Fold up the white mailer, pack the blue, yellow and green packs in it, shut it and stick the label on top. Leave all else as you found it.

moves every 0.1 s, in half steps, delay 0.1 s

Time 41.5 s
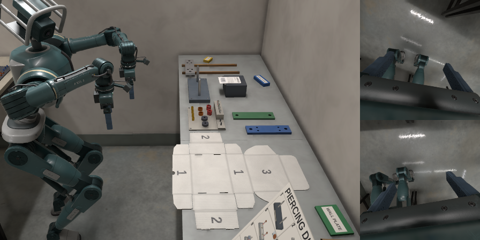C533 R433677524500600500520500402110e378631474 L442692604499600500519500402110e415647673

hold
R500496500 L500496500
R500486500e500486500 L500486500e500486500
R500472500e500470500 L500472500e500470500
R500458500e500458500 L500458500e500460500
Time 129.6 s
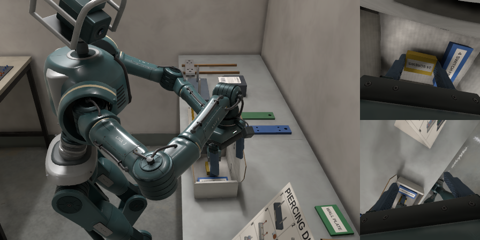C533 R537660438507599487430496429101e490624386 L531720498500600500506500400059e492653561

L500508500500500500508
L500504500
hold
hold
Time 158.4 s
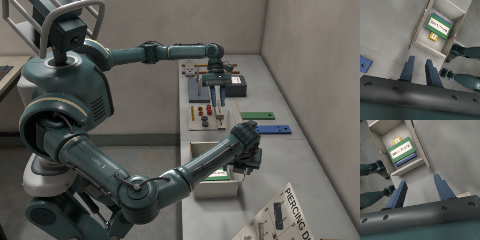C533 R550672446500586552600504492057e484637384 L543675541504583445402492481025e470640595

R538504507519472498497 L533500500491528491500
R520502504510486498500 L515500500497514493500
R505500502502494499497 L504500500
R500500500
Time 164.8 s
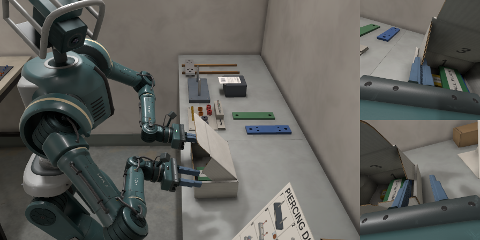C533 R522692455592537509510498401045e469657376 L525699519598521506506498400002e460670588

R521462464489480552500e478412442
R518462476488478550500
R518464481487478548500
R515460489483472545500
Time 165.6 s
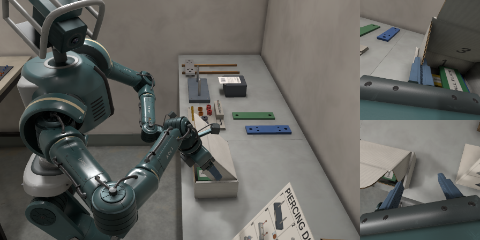C533 R528673448543588521553494415076e470630369 L525699519598520506506499400002e460670588

R499432540464422541500
R496444568468414530500
R496460592471410518500
R499470606476412509500
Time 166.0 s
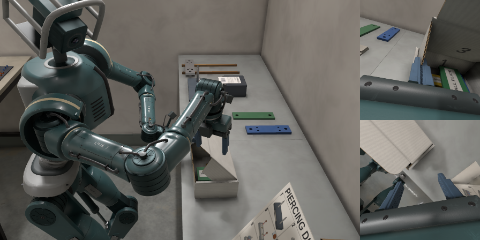C533 R527658462504600509595499470076e490618393 L525699519598520506506499400002e460670588

R498482620482432504500e548472632
R499492626490456502500e534476630
R500506630496478500500
R503518626
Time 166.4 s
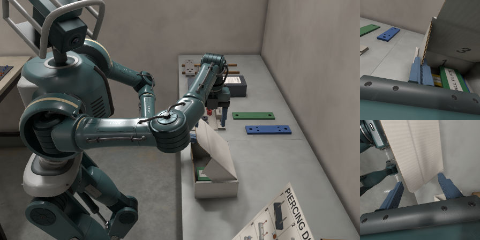C533 R527655485499600500600501505076e497614414 L525699519598520506506499400002e460670588

R507528600
R508536569
R503540534
R496540511
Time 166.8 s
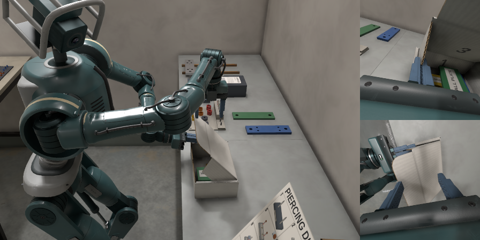C533 R528662505500600499600500506076e499617437 L525699519598520506506499400002e460670588

R487536500
R481536498
R482538499e502512490
R487542500
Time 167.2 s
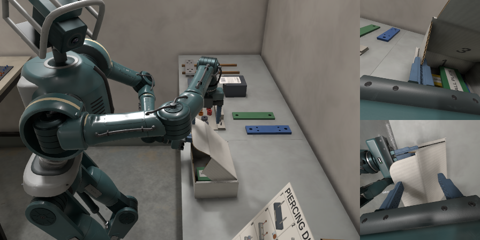C533 R525669505500600500600500506076e499621435 L525699519598520506506499400002e460670588

R495542498
R500542500500500500500
R506542499500500504500
R512542501499500507500
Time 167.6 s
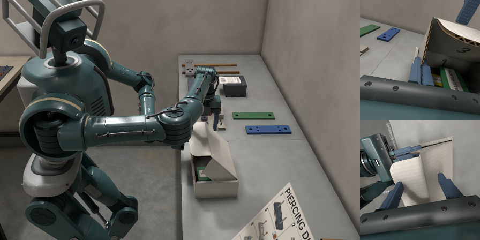C533 R524677505498600500600502507077e499625435 L525699519598520506506499400002e460670588

R516540501500502509500
R521534502500502509500
R522530501500500509500
R525526502499500507494
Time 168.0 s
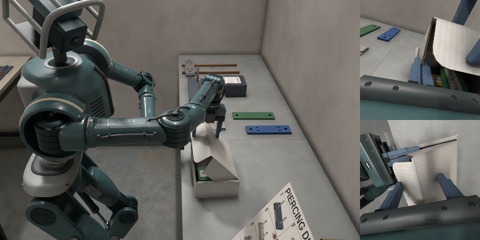C533 R527684505489599499599511507077e499629439 L525699519598521506507499400002e460670588

R525522502500502509500
R522520501499502512500
R515518500500502509500
hold
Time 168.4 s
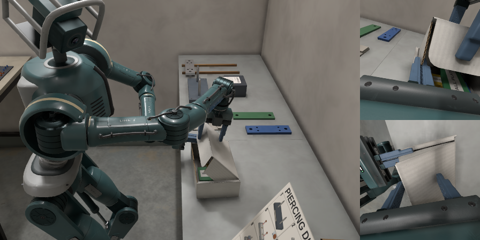C533 R531687505482598499598518506071e498631445 L525699519598520507507499400002e460670588

R504508498500500500497
R502506499500500500496
R502506499
hold
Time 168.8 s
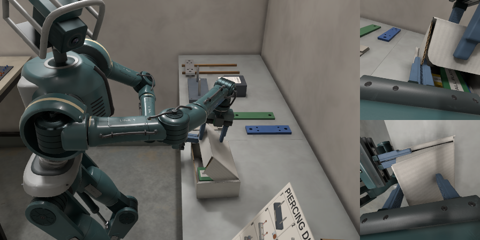C533 R531687505482598499598518506068e498631445 L525699519598521507507499400002e460670588

hold
L500500500500500500510
R500506500500500500503
hold
hold
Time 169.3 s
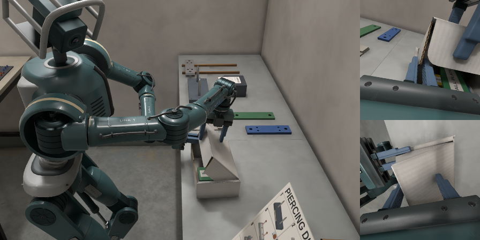C533 R531687505483598499598518506072e498632445 L525699519598520507507499400012e460670588

R502504499500502500497 L492498502
L470494503
L454490501503500501500
L451490498e491504504
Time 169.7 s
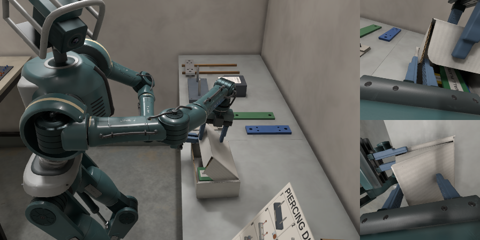C533 R531687505483598499598517506069e498632445 L521698519598521507507499400012e458671589

L462492509501510502488e486484526
L481498531500532504500e463444577
L516506539501548506500e454414596
L558514526502550510500e471416571
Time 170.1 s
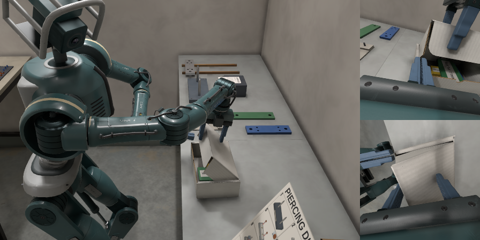C533 R531687505483598499598517506069e498632445 L515697523597523492492500400000e452661602

L576518507502538510500e500444529
L559518495500520504500
L533520489
L512522492
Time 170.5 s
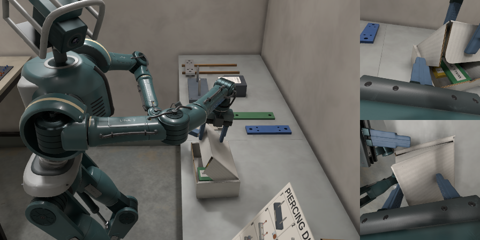C533 R531687505483598499598517506069e498631445 L527700524592527471470500405000e452654605

R500508500501500497500 L501518497
R499514503501498493500 L498512501
R495522504501498484500
R491528504502498475500
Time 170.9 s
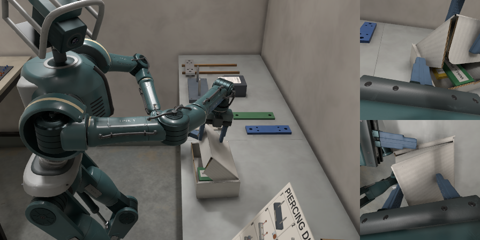C533 R531688505487599499599513507069e498632442 L528702523592526470469500405000e453656603

R487530501504498472503e507500462
R487530501504500472500e504496461
R489528501503500474503
R491524500502500481500
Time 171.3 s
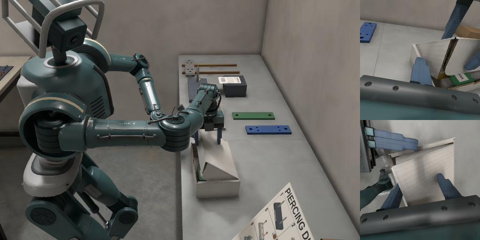C533 R528694506510600500599491507075e499631435 L528702523592526470469500405000e453657604

R491520500502498490500
R491520500
R487518500500500504515
R482514499500500509500
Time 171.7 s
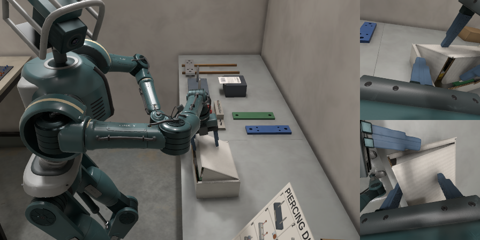C533 R527697505517598501598483507080e499632433 L528702523592526470469500405000e453656604

R482514499500500513516
R481518498498498521500
R486520498499498522506 L500504500
R486518498498500521500 L499486503
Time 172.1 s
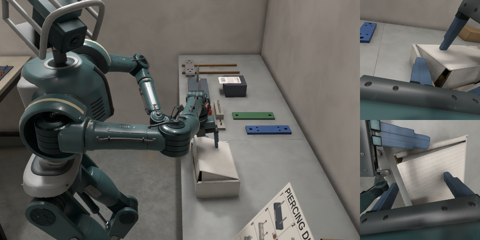C533 R523699505508600500599492508104e499635434 L528702523592526470469500405000e453656604

R493514499498500519500 L499472507504502505524
R493512499497500517500 L500464520512504503500e494458520
R495512498499500512500 L500460542521508503500e484438532
R497512499 L500448566534514506500
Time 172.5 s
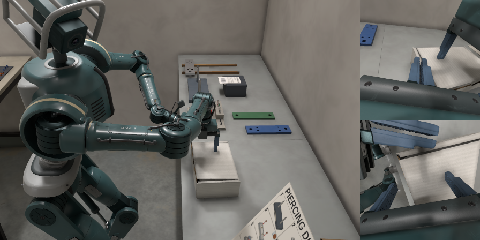C533 R522701505497600499600503508106e498637436 L528696527591530470467505406013e451648608

R497502499 L504442584544518509500
R497482499 L510452597548518509500
R500466491499500503460 L516466605548520509500
R504458476501500502460 L523476611549520510500
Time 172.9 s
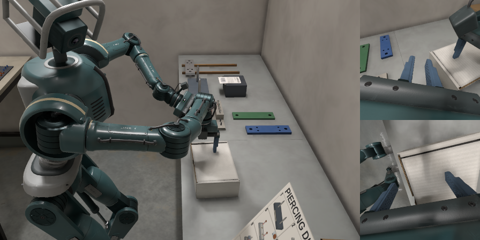C533 R521699505496600499600505508105e499635435 L530686546584545471454532417024e439630617

R508454455501500502460 L525482612551520510500
R512446435502502499460 L524484610548520509500
R516446424504502498460e498466419 L524486604545518508500e496430495
R525466420507500497460 L521484598543518507500e501438493
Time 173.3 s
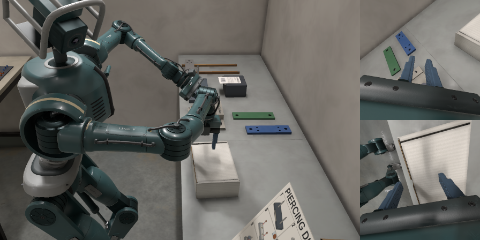C533 R523688494496600501600504507070e499629421 L535682570577559477441554440024e434618618

R534486421512500497460 L521482598544516509500e498466496
R540494415514502496460 L521488603541516508500e494494501
R544496405515502493460 L524494608541516508500e499514503
R548498399518502492461 L527496615538514507500e503526503
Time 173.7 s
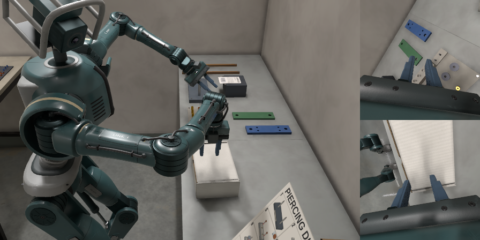C533 R531684476499600510600500507034e494629402 L540679591572568487432565466024e433615618

R551498395519502493500 L526502618532512507500e507528501
R551500395519502493500 L526506618528512504500e517528499
R552498397518502492500 L527506615526512503500e524522495
R542498410515502493500 L523504597521510503500e532510492
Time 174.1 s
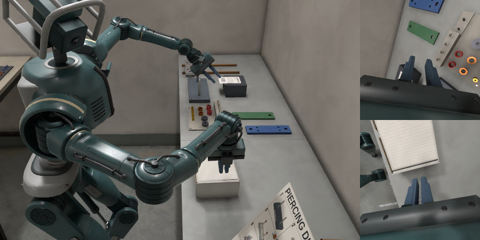C533 R541684453505597524600493505000e485631384 L546679617568573497427567488024e436620618

R532498430511502495500 L517504569517506503500
R521498459507502497500 L510502540512502501500
R508500483 L503500516
hold
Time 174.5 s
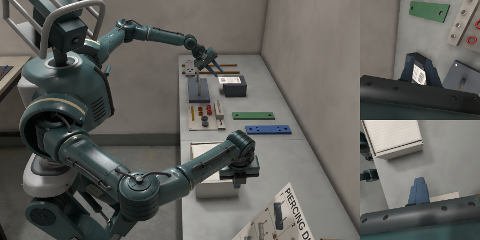C533 R547683440509595531599490503000e481632379 L549680630567574502426567498024e440621617

R500500500
hold
B500502500
B500508500
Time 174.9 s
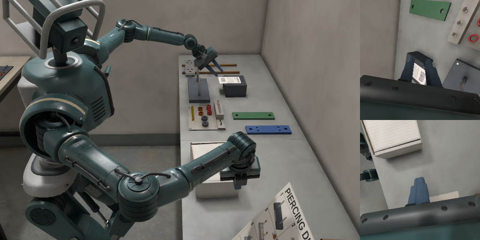C533 R547683440509595531599490503000e481632380 L549680630567574502426567498024e440621617

B501515501
B501522502
B501527502
B501531502
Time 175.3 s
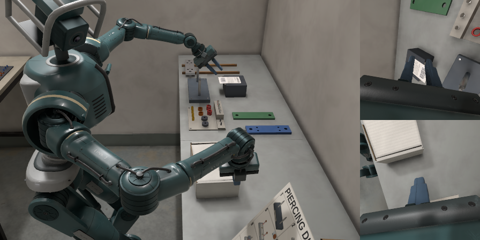C533 R547683448509595531599490503000e481632389 L548680637567574502426567498024e439621626

B501533502
B501533502
B501530502
L500500500 B501526502
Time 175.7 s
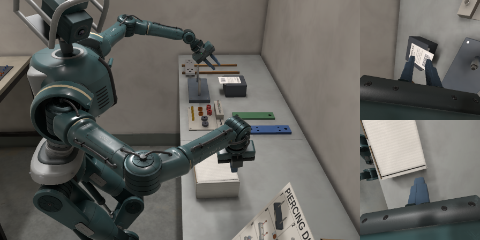C533 R547683463509595531599490504000e481632403 L547680653567574502426567497024e438621640

B501520501
B501514500
hold
hold
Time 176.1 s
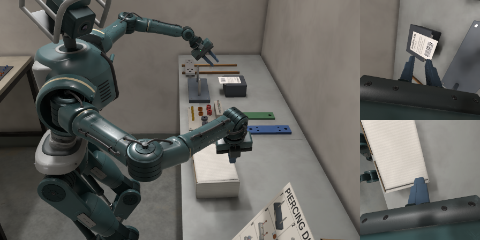C533 R547683471508595531599490504000e481632410 L546680661567574503426567497024e438621647

hold
hold
hold
hold
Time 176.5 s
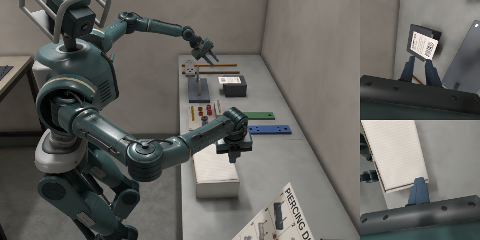C533 R547683471508595531599490504000e481632410 L546680661567574503426567497024e438621646

hold
L503526501
L503554503500502500500
L505568502
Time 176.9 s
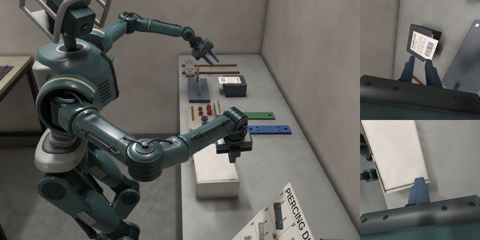C533 R547683471509595531599490504000e481632410 L547684661567574502426567497024e439623646

L510566502
L513564500
L514562502
L518550501
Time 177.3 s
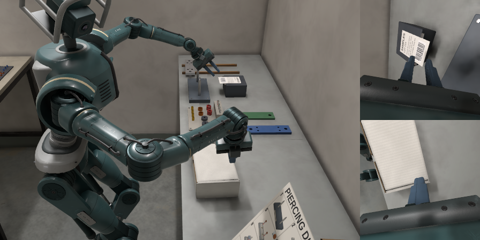C533 R547683471508595531599490504000e481632410 L549698661567574502426567498024e445629643

L522534501500502500496
L527516501
L527504501500500500477
L518498501
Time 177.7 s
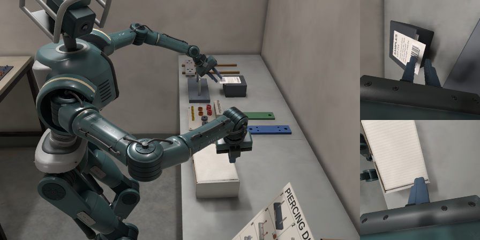C533 R547683471508595531599490504000e481632410 L554704661567574501426567498016e451634640

L509498500
hold
hold
L502512499
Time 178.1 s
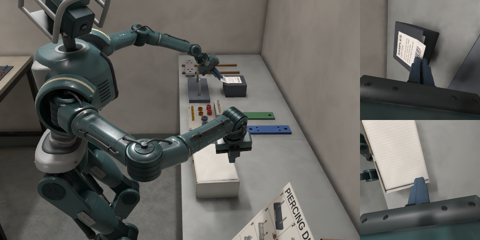C533 R546683471509595531599490504000e481632410 L555702661568573502427568498003e451634640

L502506499e505494497
L497498499e503486501
L493490499
L483478497
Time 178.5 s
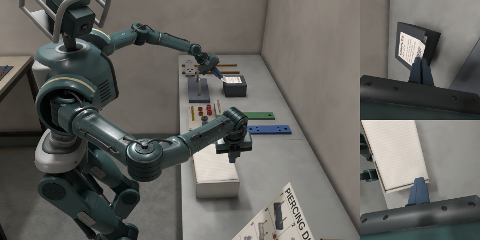C533 R547683471509595531599490504000e481632410 L556700661569573502427569498002e451632640

L474460497
L469438499
L464432499
L455428499
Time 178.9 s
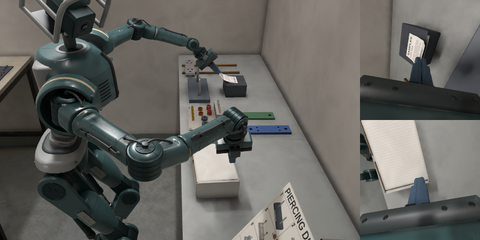C533 R547683471508595531599490504000e481632410 L550690661567574502426567498000e442624645

L452430496e434472519
L467448480500498500500
L482466460499496498500
L484464432500496496500
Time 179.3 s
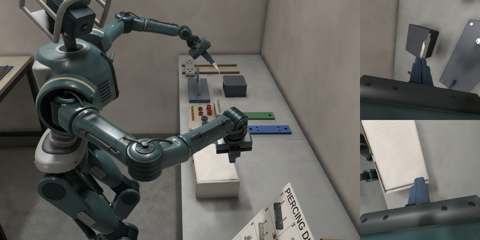C533 R547683471508595531599490504000e481632410 L542677658567574503426567498000e431620648

L479454406500494496500
L481458388499494494500
L485472381500496491500
L488486378500498491500e510492498
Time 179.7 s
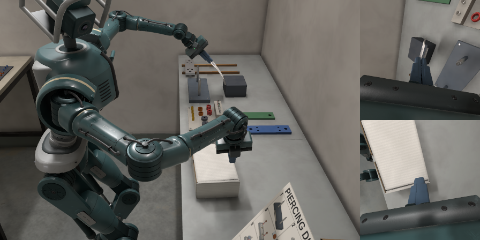C533 R547683471508595531599490504000e481632410 L538669637570571505429570495000e426620649

L489492375500500491500e522484494
L490494373500500491500
L490496373500500491500
L490496373499500489500
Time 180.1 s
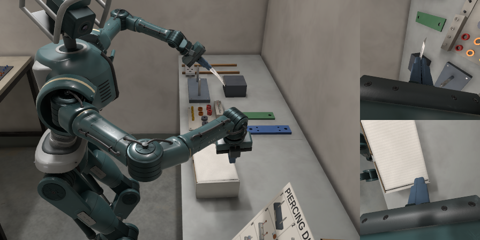C533 R547683471508595531599490504000e481633410 L535667610575566506434575495000e434617647

L488498373499500489500
L485500372499500489500
L482502374499500489500e594484450
L480504375499500489500e599486439
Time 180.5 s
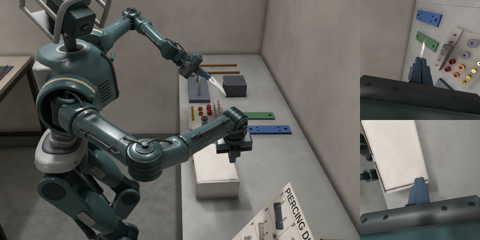C533 R547683471508595531599490504000e481632410 L532666583580560507441580496000e452614639

L480506375499502489500e602494424
L480506375499502489500
L480504375499500489500
L480506375500500491500
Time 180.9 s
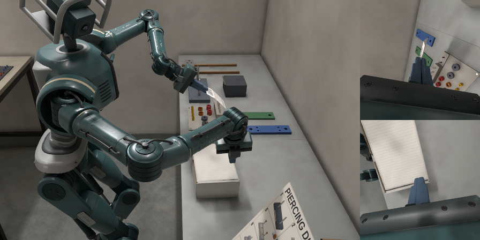C533 R547684471508595531599490504000e481633410 L528667559584554506447584496000e468614626

L480506375502500490500e581514370
L478506376501500488500e566516362
L479508373499500489500e550526360
L487518376500500491500e535534365
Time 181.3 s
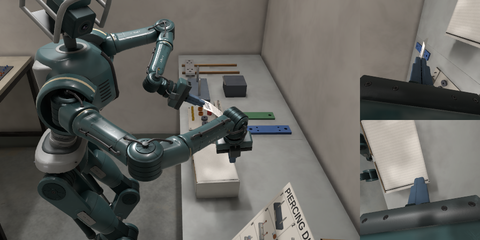C533 R547684471508595531599490504000e481633410 L523669529589546507455589496000e488619591

L494528382e519534370
L502542385501502497500
L508550393
L510542416
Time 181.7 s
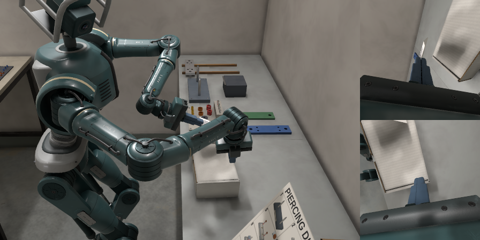C533 R547683471508595531599490504000e481632410 L522675503590542507458591497000e490628565

L507528444
L503514472
hold
hold
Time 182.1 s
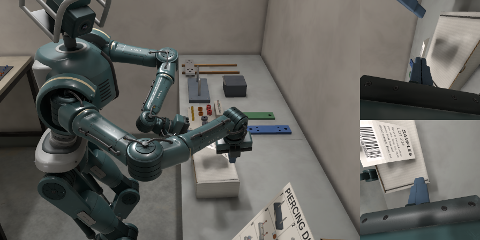C533 R547683471508595531599490504000e481632410 L523681493590542507458591497000e489631558

hold
L503524501
R500500504 L503546501
R497508528 L500550500
